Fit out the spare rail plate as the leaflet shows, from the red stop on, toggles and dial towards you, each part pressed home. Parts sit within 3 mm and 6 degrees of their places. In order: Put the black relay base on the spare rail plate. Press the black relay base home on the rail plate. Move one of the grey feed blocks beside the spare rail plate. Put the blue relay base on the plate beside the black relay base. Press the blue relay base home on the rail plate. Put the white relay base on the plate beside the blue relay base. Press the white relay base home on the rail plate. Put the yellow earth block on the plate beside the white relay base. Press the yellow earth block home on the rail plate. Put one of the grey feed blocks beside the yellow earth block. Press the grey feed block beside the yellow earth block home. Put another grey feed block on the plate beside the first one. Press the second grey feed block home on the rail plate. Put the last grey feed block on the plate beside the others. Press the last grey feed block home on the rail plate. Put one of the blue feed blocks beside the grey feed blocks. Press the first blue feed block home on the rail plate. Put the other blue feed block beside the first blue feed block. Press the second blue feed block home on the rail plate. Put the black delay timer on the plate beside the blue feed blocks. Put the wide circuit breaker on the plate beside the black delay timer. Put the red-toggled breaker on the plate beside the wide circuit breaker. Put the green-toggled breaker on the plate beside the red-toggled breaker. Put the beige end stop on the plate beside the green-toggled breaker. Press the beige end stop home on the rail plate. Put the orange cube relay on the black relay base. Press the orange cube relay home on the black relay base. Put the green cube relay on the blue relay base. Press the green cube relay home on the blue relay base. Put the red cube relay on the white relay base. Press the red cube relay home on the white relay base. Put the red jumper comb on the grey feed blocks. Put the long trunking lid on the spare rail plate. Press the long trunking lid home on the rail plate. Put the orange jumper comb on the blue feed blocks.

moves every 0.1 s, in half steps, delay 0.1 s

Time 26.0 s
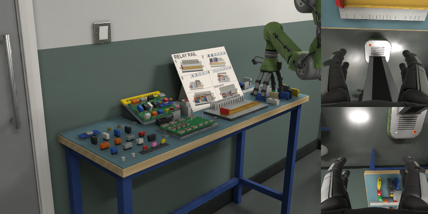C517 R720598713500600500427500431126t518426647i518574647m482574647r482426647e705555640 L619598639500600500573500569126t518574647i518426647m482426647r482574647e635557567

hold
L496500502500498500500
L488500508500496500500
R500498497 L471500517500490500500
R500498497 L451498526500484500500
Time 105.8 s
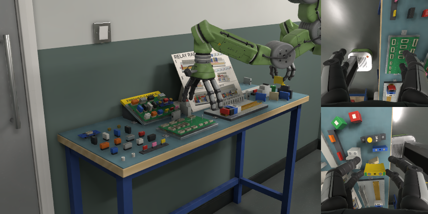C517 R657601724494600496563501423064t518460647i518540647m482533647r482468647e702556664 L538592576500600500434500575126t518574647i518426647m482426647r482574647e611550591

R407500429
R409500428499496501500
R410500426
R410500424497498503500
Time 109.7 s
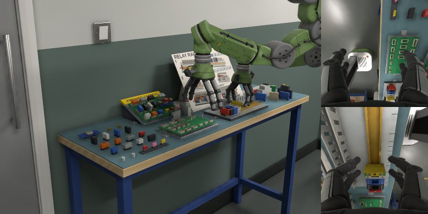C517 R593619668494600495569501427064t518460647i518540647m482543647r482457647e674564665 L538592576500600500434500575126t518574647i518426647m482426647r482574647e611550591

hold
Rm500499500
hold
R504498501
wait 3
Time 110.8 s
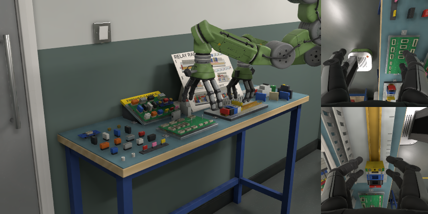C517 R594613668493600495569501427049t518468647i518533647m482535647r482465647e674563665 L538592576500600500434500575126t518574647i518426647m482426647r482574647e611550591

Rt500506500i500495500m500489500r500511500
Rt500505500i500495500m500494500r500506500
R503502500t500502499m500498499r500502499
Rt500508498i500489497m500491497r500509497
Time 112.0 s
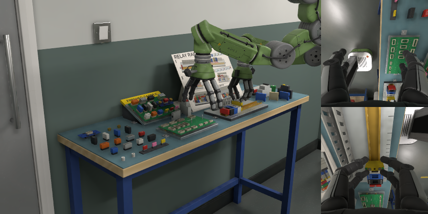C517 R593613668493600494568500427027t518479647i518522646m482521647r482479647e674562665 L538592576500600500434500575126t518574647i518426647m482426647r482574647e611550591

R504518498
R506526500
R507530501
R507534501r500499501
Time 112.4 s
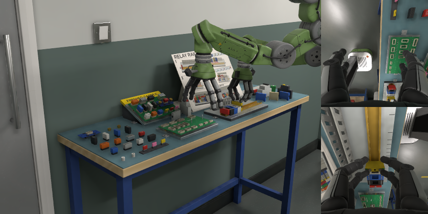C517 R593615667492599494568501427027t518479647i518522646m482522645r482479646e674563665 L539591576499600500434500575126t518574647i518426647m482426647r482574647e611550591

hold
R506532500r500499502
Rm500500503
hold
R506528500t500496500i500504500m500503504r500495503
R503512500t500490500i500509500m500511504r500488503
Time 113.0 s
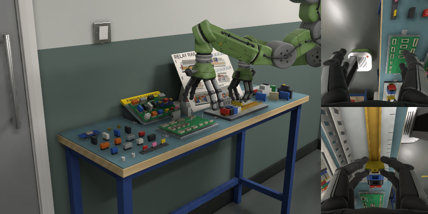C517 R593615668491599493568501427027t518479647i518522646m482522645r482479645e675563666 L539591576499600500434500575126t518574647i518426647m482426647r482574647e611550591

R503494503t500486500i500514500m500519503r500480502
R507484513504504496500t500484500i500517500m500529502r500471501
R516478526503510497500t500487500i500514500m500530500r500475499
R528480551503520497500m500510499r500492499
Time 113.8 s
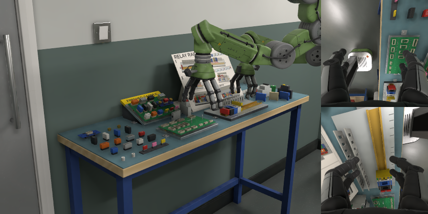C517 R601611683494600497553500415070t518457647i518543647m482546647r482454647e679563669 L538591576500600500434500575126t518574647i518426647m482426647r482574647e611550591

R555500617503544494500
R555500617503544494500
R554500614503544494500
R553506604503540494500
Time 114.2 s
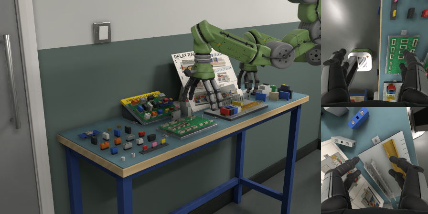C517 R612611707497600499524500403071t518457647i518543647m482544647r482456647e682563674 L538592576500600500434500575126t518574647i518426647m482426647r482574647e611550591

R548514592501534496500
R533520567503524497500
R521520542503516497500
R510512518
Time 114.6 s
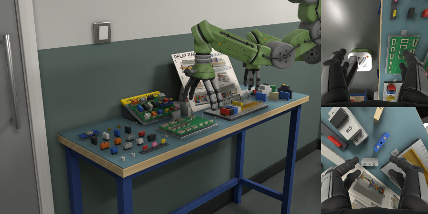C517 R621614726499600499500499400071t518457647i518543647m482544647r482456647e682563679 L538592576500600500434500575126t518574647i518426647m482426647r482574647e611550591

R504504504
hold
hold
R501510501
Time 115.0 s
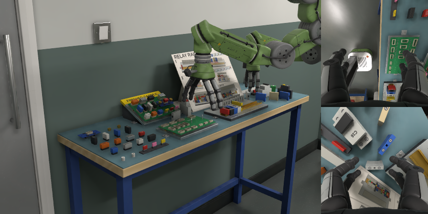C517 R622615728500600500497500400071t518457647i518543647m482544647r482456647e681563680 L538592576500600500434500575126t518574647i518426647m482426647r482574647e611550591

R501522501500500503500
R500530500
R501530499
R503524500
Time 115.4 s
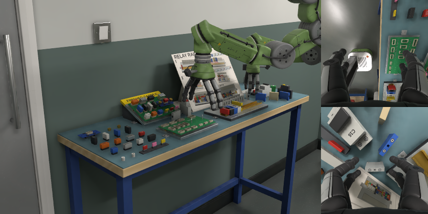C517 R621619728499600500497500400071t518457647i518543647m482544647r482456647e682564680 L538592576500600500434500575126t518574647i518426647m482426647r482574647e611550591

R503516500
hold
hold
hold
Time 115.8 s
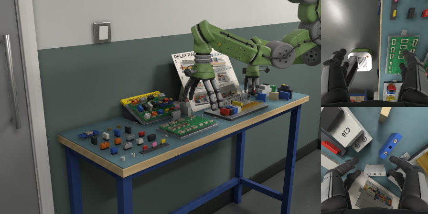C517 R622623728500600500497500400071t518457647i518543647m482544647r482456647e682565680 L538592576500600500434500575126t518574647i518426647m482426647r482574647e611550591

Rm500487500r500513500
hold
hold
hold
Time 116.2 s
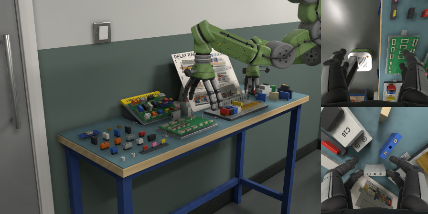C517 R621623728499600500497500400071t518456647i518543647m482534647r482466647e682565680 L538592576500600500434500575126t518574647i518426647m482426647r482574647e611550591

Rm500495500r500505499
Rm500492499r500507499
Rm500490499r500509498
Rm500489498r500511498
Rm500488498r500513498
Rm500487497r500514497
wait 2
R501488499
R500474494500498500500
R494450480500492500500
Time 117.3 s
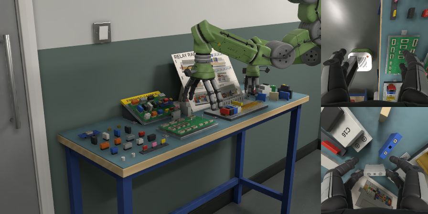C517 R621622728499600500497500400071t518456647i518543647m482532647r482467647e682565680 L538592576500600500434500575126t518574647i518426647m482426647r482574647e611550591

R486434462500486500500
R475436439500476500500
R468448418499468499500
R460470402499462499500
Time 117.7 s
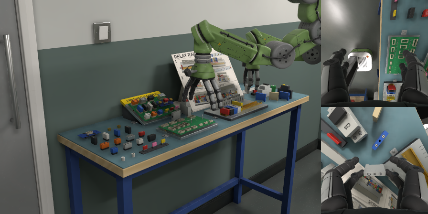C517 R618611721499600501507501400071t518456647i518543647m482532647r482467647e682563677 L538592576500600500434500575126t518574647i518426647m482426647r482574647e611550591

R456486395500460500500
R456498392499458501500
R456500392499458501500
R457508394497458500500
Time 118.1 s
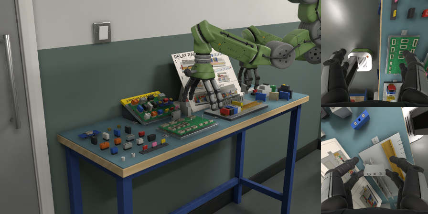C517 R609607700499600501534501406071t518456647i518543647m482532647r482467647e680561672 L538592576500600500434500575126t518574647i518426647m482426647r482574647e611550591

R457514397497460500500
R462528406499464501500
R468536420499468501500
R478534444499478501500
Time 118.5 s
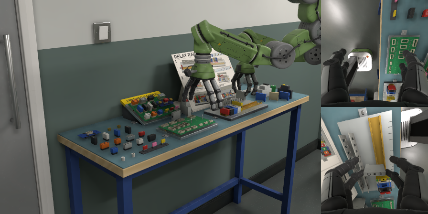C517 R600610679500600500559500419071t518456647i518543647m482532647r482467647e675562667 L538592576500600500434500575126t518574647i518426647m482426647r482574647e611550591

R486522465499486501500
R495512485
hold
hold
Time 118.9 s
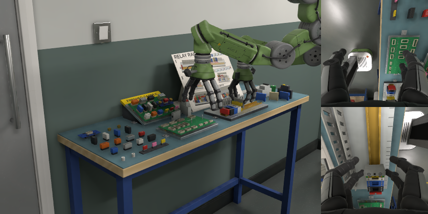C517 R596615670500600500568500427071t518456647i518543647m482532647r482467647e673562665 L538592576500600500434500575126t518574647i518426647m482426647r482574647e611550591

hold
R501504496
R500508494
R498508496
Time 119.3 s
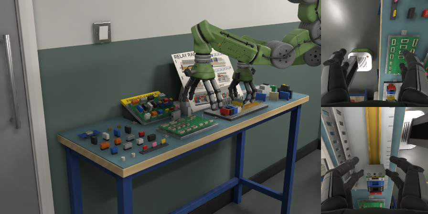C517 R596616670499600500568500427071t518456647i518543647m482532647r482467647e673563665 L538592576500600500434500575126t518574647i518426647m482426647r482574647e611550591

R501506499500500500500
R503506500
R503506500
R503504500
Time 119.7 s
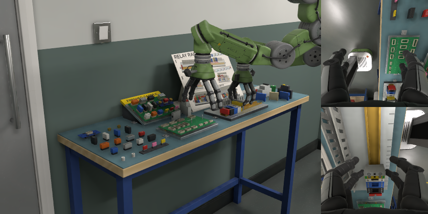C517 R596618669500600500568500427071t518456647i518543647m482532647r482467647e673563665 L538592576500600500434500575126t518574647i518426647m482426647r482574647e611550591

R503502500
hold
hold
Rm500513500r500487500
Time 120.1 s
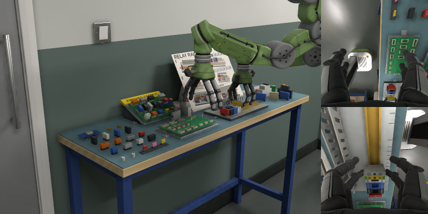C517 R596618669500600500568500427071t518456647i518543647m482532647r482467647e673563665 L538592576500600500434500575126t518574647i518426647m482426647r482574647e611550591

Rm500515501r500485501
Rm500515500r500485500
R503500500m500507499r500493499
Rm500499499r500501499
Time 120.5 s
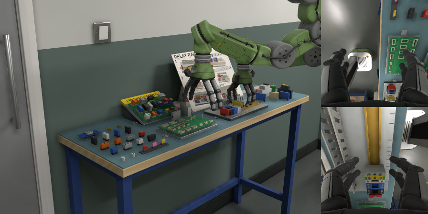C517 R596619670500600500568500427071t518456647i518543647m482546647r482453647e673563665 L538592576500600500434500575126t518574647i518426647m482426647r482574647e611550591

Rm500496500r500504500
Rm500496500
hold
hold
R503472500t500505500i500494500m500495500r500505500
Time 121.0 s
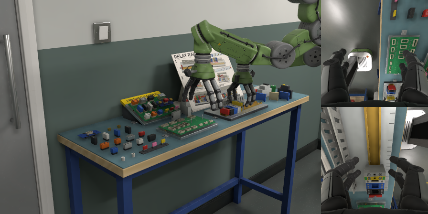C517 R596619669500600500568500427071t518456647i518543647m482543647r482456647e673563665 L538592576500600500434500575126t518574647i518426647m482426647r482574647e611550591

R503448500t500511500i500489500m500490500r500510500
R503456500t500512500i500488500m500488500r500512500
R503484500t500512500i500488500m500488500r500512500
Rt500512500i500488500m500488500r500512500
